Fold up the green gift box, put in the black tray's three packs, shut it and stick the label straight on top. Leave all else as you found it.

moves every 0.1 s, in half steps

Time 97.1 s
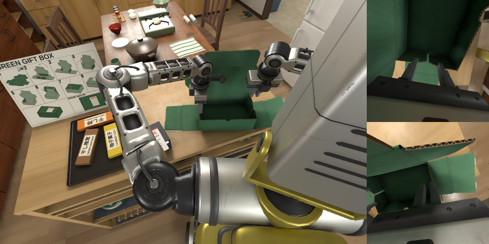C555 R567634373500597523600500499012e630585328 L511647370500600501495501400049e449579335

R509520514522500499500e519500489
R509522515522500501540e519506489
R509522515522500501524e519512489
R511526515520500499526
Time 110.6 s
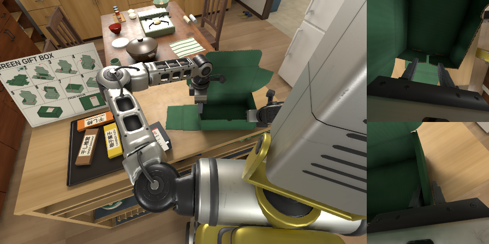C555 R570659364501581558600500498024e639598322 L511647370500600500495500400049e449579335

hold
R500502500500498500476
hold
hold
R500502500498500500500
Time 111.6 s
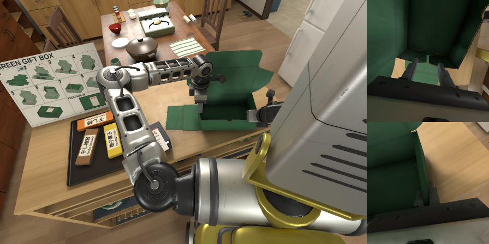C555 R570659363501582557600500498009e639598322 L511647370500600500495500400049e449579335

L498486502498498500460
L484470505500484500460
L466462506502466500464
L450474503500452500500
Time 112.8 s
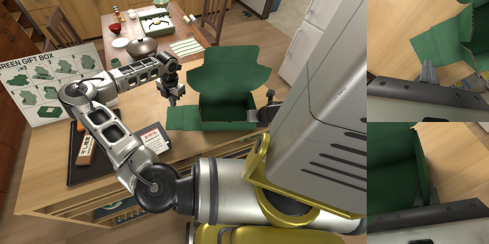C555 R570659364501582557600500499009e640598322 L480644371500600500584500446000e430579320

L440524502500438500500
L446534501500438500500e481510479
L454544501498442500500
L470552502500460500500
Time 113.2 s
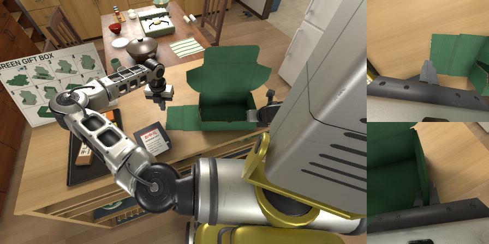C555 R570659364501582557600500499009e640598322 L468651372500600500599500489000e425581315

L482558501500478502500
L492552500
L500540500
L502534500
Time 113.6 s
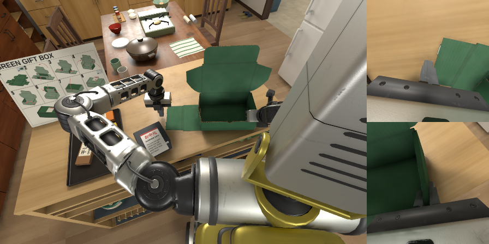C555 R570659364501582557600500499009e640598322 L466662372500600500600500499000e425585316

L500530500
L500518502
L500506500
hold
hold
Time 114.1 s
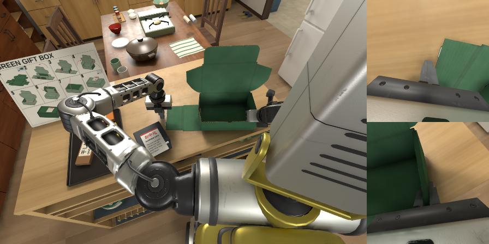C555 R570659364501582557600500499009e640598322 L466665372500600500600500498000e426587317

L514504499
L524504499
L526504498500500498500
L518502499
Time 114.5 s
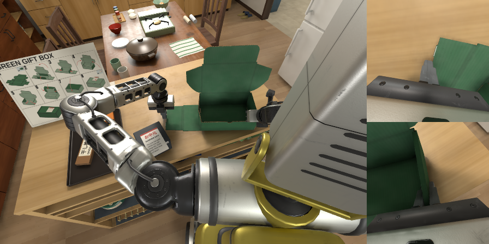C555 R570659363501582557600500499009e640598322 L469665372499600500600501499000e427587318

L512486499e504488504
L514468499
L520456499
L528454498
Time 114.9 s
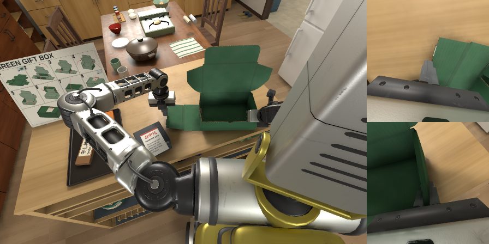C555 R571659364501582557600500498009e640598322 L471659372499600500600501499000e427584318

L538452498
L540458498
L508498498
L470542500
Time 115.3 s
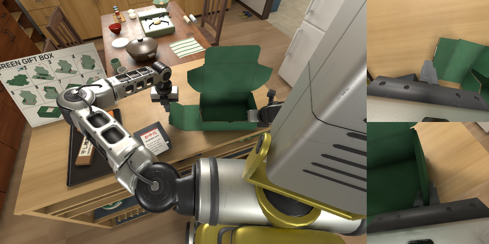C555 R571659363501582557600500498009e640598322 L473654372499600500600501499000e428582319

L458568500
L472566500500500496500e492520492
L494538498499500486500
L514504499500500474500
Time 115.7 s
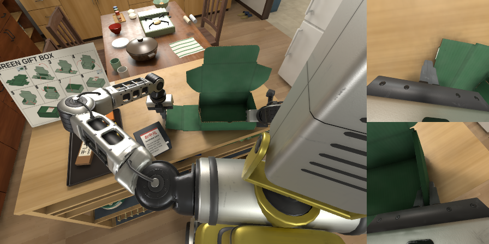C555 R570659364501582557600500499009e640598322 L469665372507600500600493499000e426586317

L524476501500500464500
L530454500500500460500
L540440500500500462500
L548434499500500466500
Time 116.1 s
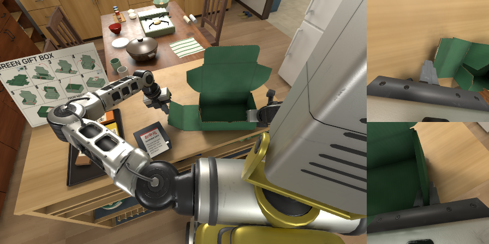C555 R571659364501582557600500498009e640598322 L475655372533594500594467499000e421588311

L558430499498502474500
L566426498499502484500e506478508
L570432498500500504500e524464529
L568442498499500524500
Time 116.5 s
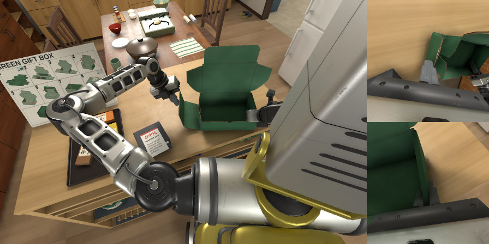C555 R570659364501582557600500498009e640598322 L488640371537593500593463499000e423583313

L572454498500500536500
L580462499502500538500
L584474503510498537500
L583484509518498533500e589450553
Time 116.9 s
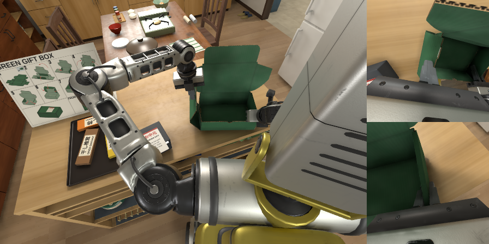C555 R570659364501582557600500498009e640598322 L506633372510599504599490499000e438573327

L571498514523498523500e576460538
L555508515523498515500
L529508508514500507500
L510504503
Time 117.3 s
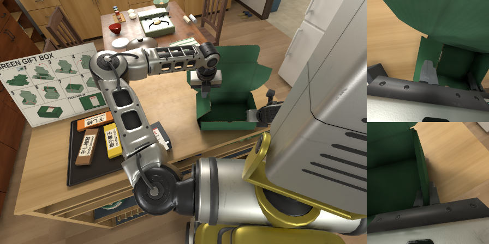C555 R570659364501582557600500498009e639598322 L515633374500598517600500499000e451567333

hold
hold
L496510506510500499514
L491518513520500501534
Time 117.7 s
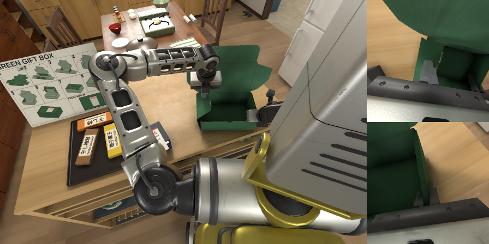C555 R570659364501582557600500498009e639598322 L515634375501597522600500499012e451567333

L489522515522500501500
L489524515522500501529
L489526515524500501500
L491526515522500499518
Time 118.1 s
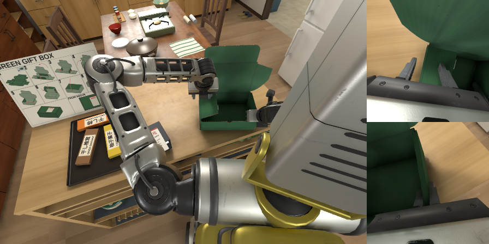C555 R570659364501582557600500498009e639598322 L513639378501592539600500498070e448568332

L492526508514498499500
L496526504506498498515
L500530502501500478500
L504530502497500454500e436542470
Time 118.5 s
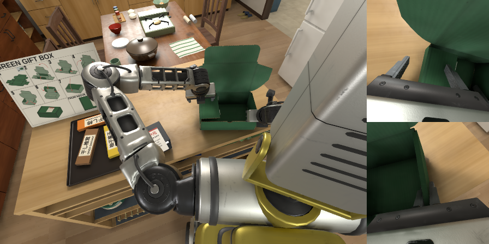C555 R570659364501582557600500498009e639598322 L512645378512590542599488499089e444573331

L506528502499500444500e430548460
L508526502499500444479
L516524499499500454500
L520522501500500470471
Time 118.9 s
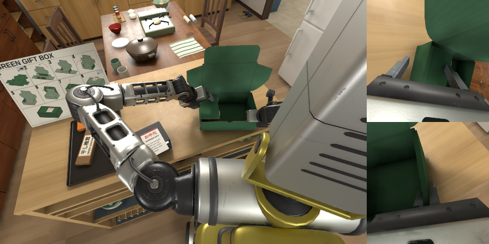C555 R570659364501582557600500498009e639598322 L515650378544579542588452499089e431583323

L516524499500500498500
L504528500499500522462
L494528500500500528500
L490530501500500526490
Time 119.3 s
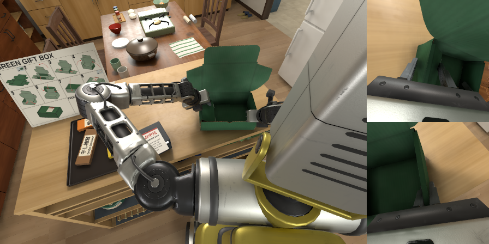C555 R570659364501582557600500498009e639598322 L515655378534584542593463499043e435584326

L490530501500498532486
L496530500500498540500e563482542
L498526502501500546500
L496522502501500544494
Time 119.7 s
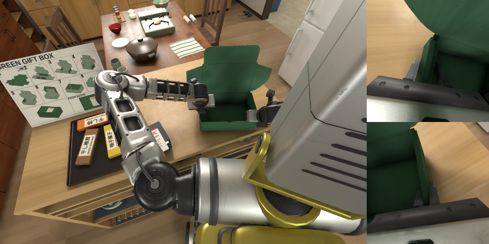C555 R570659364501582557600500498009e639598322 L515660379508590542600492499032e446581334

L490512501500500528500
L486502499501500510490
L484498501500500502487
L488500501500500500490
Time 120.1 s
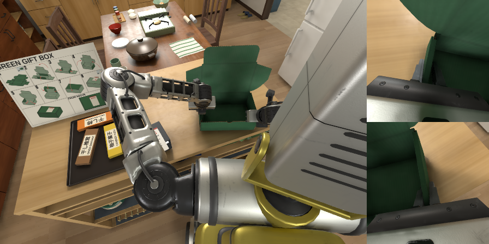C555 R570659364500582557600500499009e640598322 L512661378501591542600500499016e450580336

L490500503500500500490
L496500500500500502493
L498500500500498502494
L500500502500500500495
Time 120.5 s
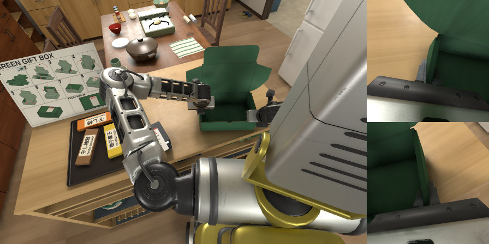C555 R570659364501582557600500499009e639598322 L511661378500591542600500499009e449580335

L500500502
hold
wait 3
L490504501501500516515
L482510501502500528500
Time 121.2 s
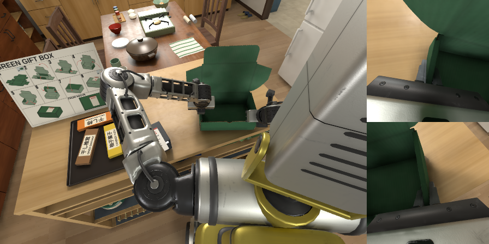C555 R570659364501582557600500499009e640598322 L511661378498591542600504498013e450580336

L484524501501498524500
L490534501
L490538501
L492534500498498502500
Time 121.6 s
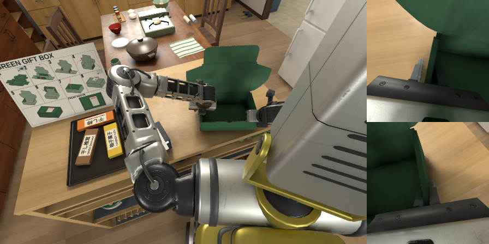C555 R570659364501582557600500499009e639598322 L510662379490590543599512498025e454580338

L496514500499498490500e484502493
L502494502501498478500
L500490502503498484500
L502492502504500492500
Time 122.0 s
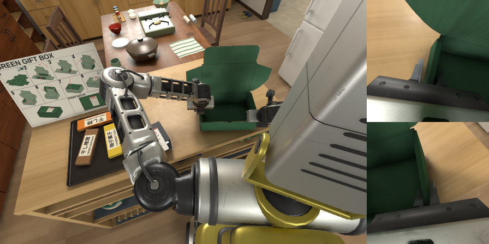C555 R570659364501582557600500499009e640599322 L510661378500591542600501499023e449580335

hold
hold
hold
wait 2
L500500498
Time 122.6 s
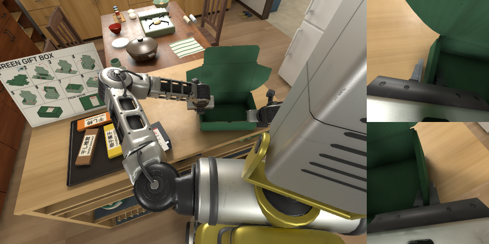C555 R570659364501582557600500499009e640598322 L511661378501591542600500499023e448580335

hold
hold
hold
L504488500500500500512
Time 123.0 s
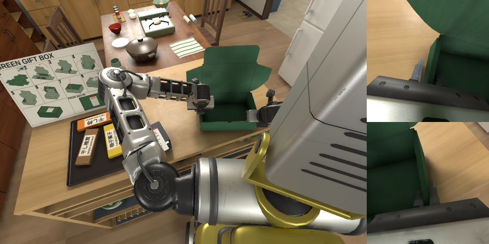C555 R570659364501582557600500499009e640598322 L511660378501591542600500499023e448580335

L508472498498502500500
L505450488488514501500
L501432478476528501500
L500422474472534500500
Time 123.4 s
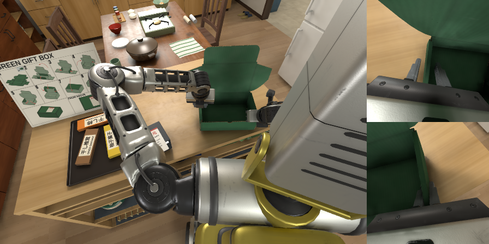C555 R570659364501582557600500499009e640598322 L512648375505595532599499485035e446575333

L494424472472532500500e479466477
L460442470480518501500e460474464
L424458470490502501500
L406472464494494500500
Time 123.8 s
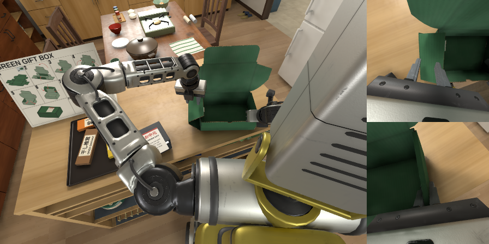C555 R570659364501582557600500499009e640598322 L501636368508598519597497476035e437570324

L407478455494492502500
L414486441494492502500
L422494431494492502540
L425502424496492502540
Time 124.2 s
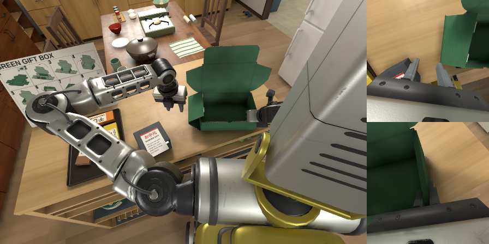C555 R570659364501582557600500499009e640598322 L483634355506598516598497481059e421574308

L427506422494492502536
L424506428494492502500
L416508437494492502500
L409508449494492502500
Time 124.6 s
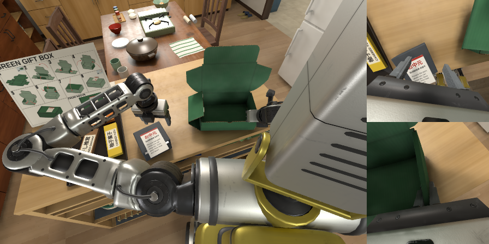C555 R570659364501582557600500499009e640598322 L466635340505599513599497487079e411586287

L401510460494492502500
L398510472494492502500e495562416
L395508480494492504500
L393508486494492504500
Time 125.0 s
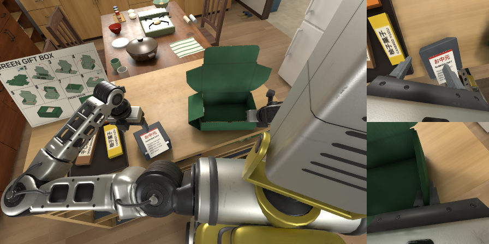C555 R570659364501582557600500499009e640598322 L444636334504599510600497492079e409599269

L391510490494492504500
L392508496496492502500
L390508501496492502500e505516484
L390508503494492504500
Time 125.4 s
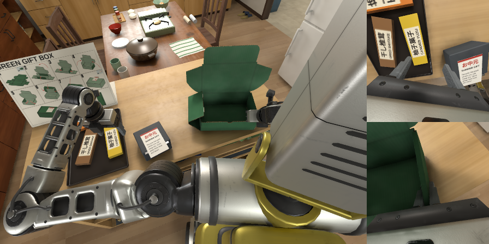C555 R570659364501582557600500499009e640598322 L421638333503600506600497497079e411604261

L390510505494492504500
L390512503494492504500
L392514502494492504500e497492512
L394522504496492504500e497492516
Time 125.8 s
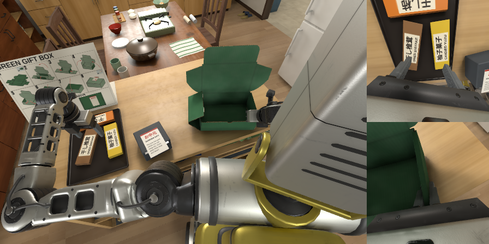C555 R570659364501582557600500499009e640598322 L399641333502600502600498502079e410602262

L402532504496492504500e497490518
L434544502496492504500
L468548500496494504500
L488532501
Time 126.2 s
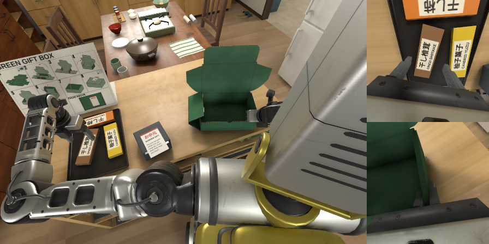C555 R570659364501582557600500499009e640598322 L387650334501600500600499506079e410601265

hold
hold
hold
hold
L510478501
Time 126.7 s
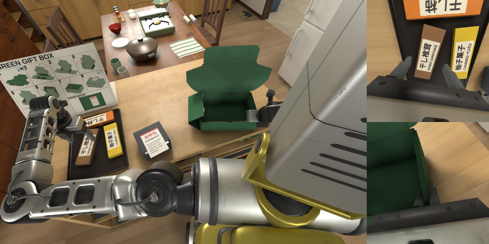C555 R570659364501582557600500499009e640598322 L387650334500600500600500507079e410600265

L522452503
L543436509502500498500
L561432520504500494500
L578444533507500490500
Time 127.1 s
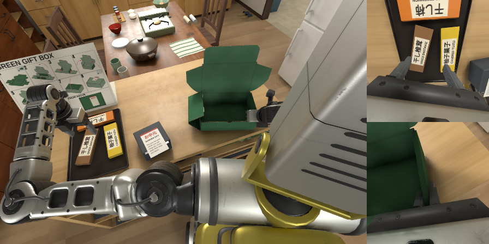C555 R570659364501582557600500499009e640598322 L396638336502600502600498507079e410599266

L587462543509498485500
L591476549511498483500
L593482551511498483531
L593488553511498483500
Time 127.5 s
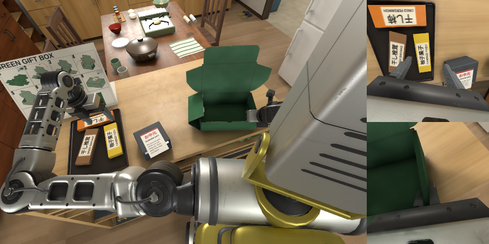C555 R570659364501582557600500499009e640598322 L415632346512599510599487508081e409596271

L593490555513498483500
L593492555513500483500
R500502502500500500514 L593494553513500483500
R500502502500500500513 L593496551513498481500
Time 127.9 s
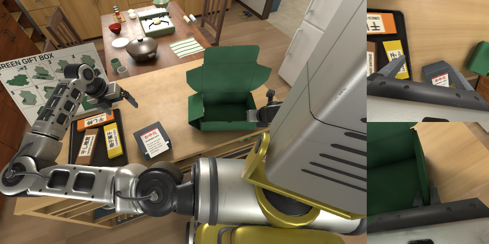C555 R570659364501582557600500499023e640598322 L435630357523595518597475506110e409592278

R500500502 L593496551513498481500
R500492504 L597496548513498483500
R501488510 L599496546513498483500e510474537
R502492526498500500500 L599498542513498483500e512470539
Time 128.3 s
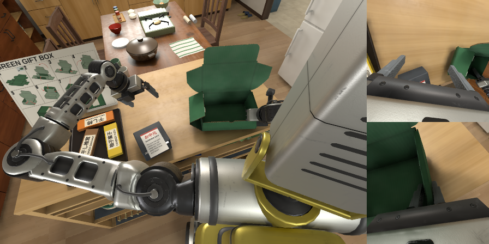C555 R570658365501582557600500499022e639598322 L456629368535590527593463505110e411587286

R500500542496500500500 L598498538513498483500
R501504548496500500500 L600502534513498483500
R501502550496500500500 L604506528513500483500
R501502548496500500500e485494511 L605508522513500483500
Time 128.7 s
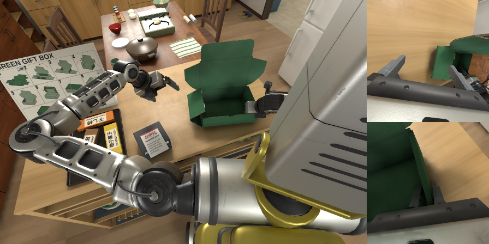C555 R570658374500584555600500499022e638597323 L478629375545582535587451502110e414582295

R501502546496500500490e481492513 L603514518513498483500
R500502528498500500490 L599530514511498487500
R501500510500500500490 L591546511508500492500
R500500500500500500494 L570548506
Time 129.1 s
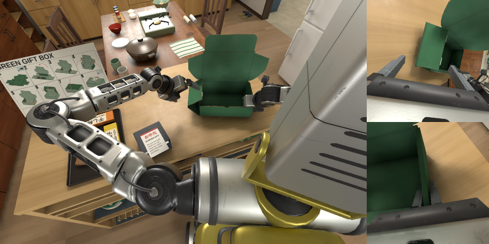C555 R570659381500585553600500499013e635596325 L499635378552575541583444499110e420579307

R500500500500500500494 L546544501e526496541
R500500500500500500494 L522526501e515494521
R500500500500500500495 L508510500
R500500498500500500495
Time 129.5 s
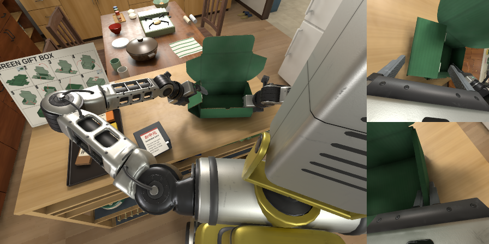C555 R570659381500585553600500499009e635596325 L506641378552575541582443499110e423578312

hold
R500500500
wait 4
R500500498
hold
hold
hold
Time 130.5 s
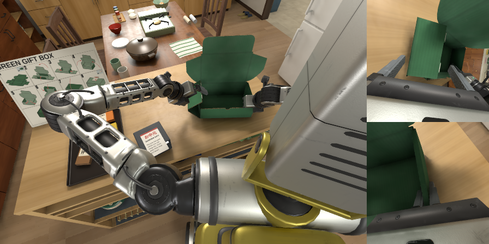C555 R570659381500585553600500499009e635596325 L506641378552575541582443499110e423578312

R499500488502500500500
R499500476
R500500464504500500500
R499500454504500500500
